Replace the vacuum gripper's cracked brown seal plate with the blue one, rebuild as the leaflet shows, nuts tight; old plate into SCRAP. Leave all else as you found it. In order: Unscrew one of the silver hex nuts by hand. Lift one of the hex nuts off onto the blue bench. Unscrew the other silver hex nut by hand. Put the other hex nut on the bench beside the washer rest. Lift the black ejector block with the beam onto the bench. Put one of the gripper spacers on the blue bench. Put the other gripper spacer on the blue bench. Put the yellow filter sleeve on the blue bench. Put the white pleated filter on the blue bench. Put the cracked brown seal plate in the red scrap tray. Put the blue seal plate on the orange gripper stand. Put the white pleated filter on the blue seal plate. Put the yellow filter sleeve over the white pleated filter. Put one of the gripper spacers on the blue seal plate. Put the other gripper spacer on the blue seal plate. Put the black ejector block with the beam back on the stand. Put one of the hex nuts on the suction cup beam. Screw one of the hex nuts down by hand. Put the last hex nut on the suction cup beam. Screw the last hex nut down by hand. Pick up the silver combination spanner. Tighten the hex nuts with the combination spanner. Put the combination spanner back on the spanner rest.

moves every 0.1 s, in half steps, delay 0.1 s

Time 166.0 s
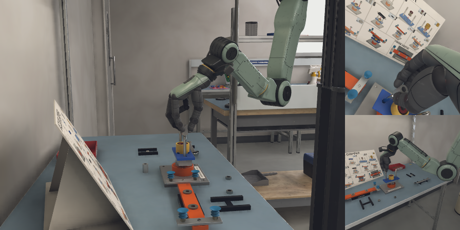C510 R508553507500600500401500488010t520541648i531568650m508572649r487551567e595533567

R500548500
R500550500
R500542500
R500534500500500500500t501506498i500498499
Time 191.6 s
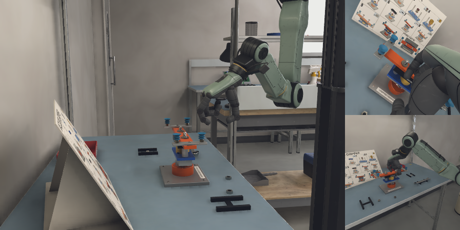C510 R536553513499600500402499481030t522523630i521590633m507552590r487549580e613537583

R523590496t500508499i501495499
R508596498t500504500i500498500
R502594499t501499499i501495499m500500499r500500499
R500582500t500496500i500499500m501500500r500500501
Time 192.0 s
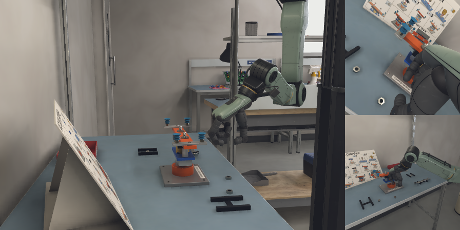C510 R543572512500600500402500479017t522531629i523582630m507552590r487549580e619537591

R501568502t500500499i500498500
R498546501t500504500r500500501
R498526501t500502500
R500512500t500505499i501493498m500500498r500500497
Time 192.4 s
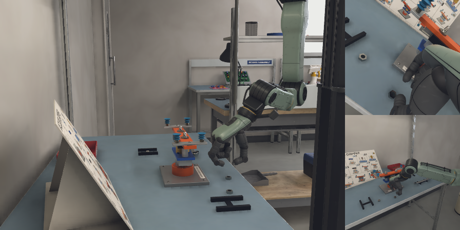C510 R543587512500600500402500479016t522531628i523580630m508552590r487548580e620537593

Rt500501500i500500501m499500500r500500499
Rt500502500i500499500
Rt500499501i500504501r500500501
Ri500502500r500500501
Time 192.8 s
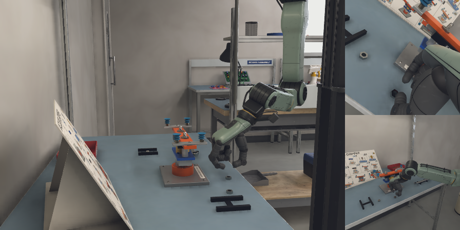C510 R543588512500600499402500479012t522534628i523578631m508552589r487548579e620537593

R500508500
R501520502
R501532502
R500538500501502502500t500502500i500498500
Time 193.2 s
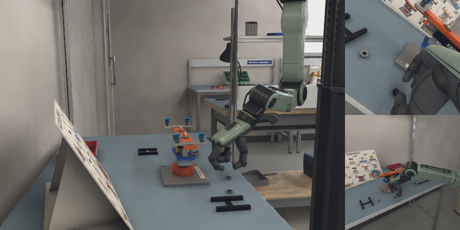C510 R543591512500600499402500479014t522533629i523580631m507552590r487548580e621537594

R500534500t500505500i500495500
R500522500500500500500
R500510500i501495500
Ri501495500
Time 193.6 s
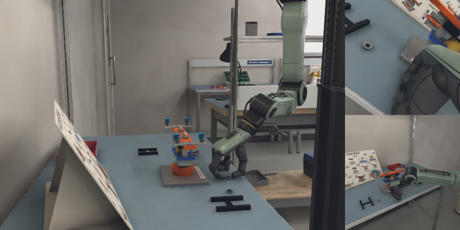C510 R543598512500600500402500480008t522537629i523576631m507552589r487548580e620537593

Rt500501500i501495500
Rt500502500i500495500
Rt500499499i500499499
Rt500502498i500498498m500500498r500500498
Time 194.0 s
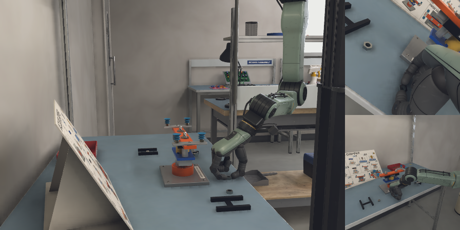C510 R543598512500600500402500480004t522538629i524571631m507552589r487548580e620537593

R501500502t501505497i501495497m501500496r500500496
R500492500t501506498
R500482500t501507498i501494498m500500496r500500496
R500466500i501493498m500500496r500500497
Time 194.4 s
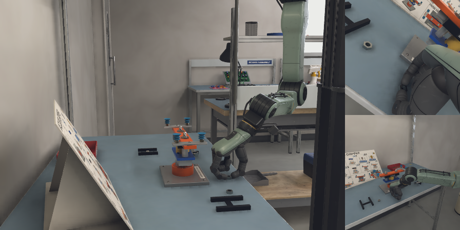C510 R543597512500600500402500480003t523539628i525570630m508552586r487549576e621537594

R500450500m500500496r500500497
R498428501t500507497m500500496r500501497
R492412502500498500500m500500496r500501497
R480404509502496499500
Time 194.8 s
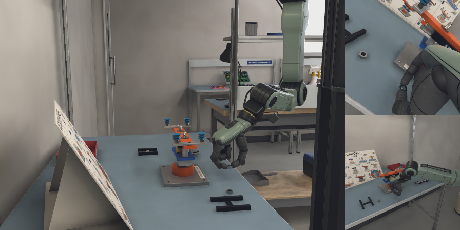C510 R543586512500600499402500480003t523539628i524570631m508552581r487549573e620537594

R466406517502492499500i501493496m500501497r500501497
R446416526500486500500
R429430536500484500500
R418446542500482500500m500501498r500501498
